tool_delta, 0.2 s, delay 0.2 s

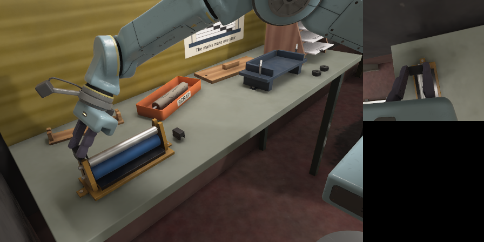R -239 297 427, -48 76 -43, -66 0 75, 30. Camera 410, -4 52 86, 100 7 0

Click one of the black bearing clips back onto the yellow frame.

R488500514501500501471
